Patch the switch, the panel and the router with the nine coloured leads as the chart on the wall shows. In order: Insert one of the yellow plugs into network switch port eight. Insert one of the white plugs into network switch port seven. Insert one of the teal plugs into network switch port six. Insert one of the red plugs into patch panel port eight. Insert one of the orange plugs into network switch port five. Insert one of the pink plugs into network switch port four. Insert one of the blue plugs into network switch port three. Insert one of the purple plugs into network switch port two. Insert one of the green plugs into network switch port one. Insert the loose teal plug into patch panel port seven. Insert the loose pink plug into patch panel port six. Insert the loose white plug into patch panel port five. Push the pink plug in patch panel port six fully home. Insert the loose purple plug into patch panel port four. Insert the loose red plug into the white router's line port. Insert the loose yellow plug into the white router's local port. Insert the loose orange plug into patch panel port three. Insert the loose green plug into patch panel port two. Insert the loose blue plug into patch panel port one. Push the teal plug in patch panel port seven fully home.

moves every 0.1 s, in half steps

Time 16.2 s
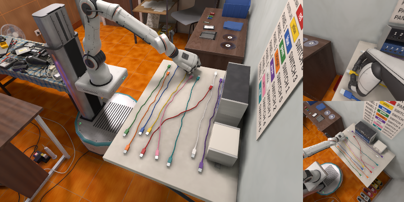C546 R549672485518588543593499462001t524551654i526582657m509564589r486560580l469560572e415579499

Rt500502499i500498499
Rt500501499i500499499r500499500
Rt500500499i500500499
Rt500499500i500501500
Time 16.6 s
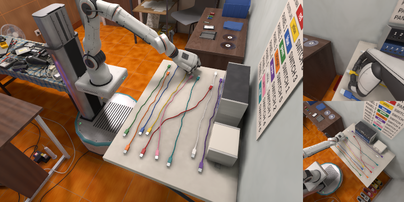C546 R549672485518588543593499462002t524550654i526583656m509564589r486560580l469560572e415579499

Rt500498500i500502500
Rt500497500i499502500
Rt500496500i499503500
Rt500498500i499503500m500499504r500499502l500499502
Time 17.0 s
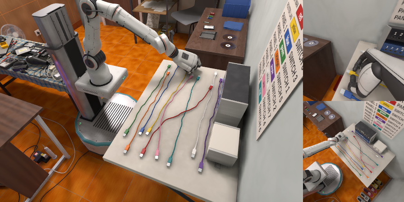C546 R549672485518588543593499462007t524546654i525586657m509564589r486560580l469560572e415579499

Rm500499508r500496505l501497507
Rm500500510r500498508l501498505
R497498499500504500500t501500501m500500509l501498507
R496498497502514499500m500500504r500499505l501499506
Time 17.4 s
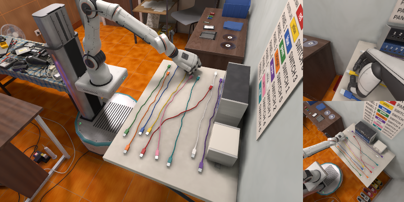C546 R549672485519588543592500460008t524546654i525587657m509563600r486557588l469556580e415578499

R493496494504526498500m500500503r500500503
R490494494504530498500m500500503r500500503
R490494494504532498500r500500503l500500502
R490494494501530497500m500500503r500500503
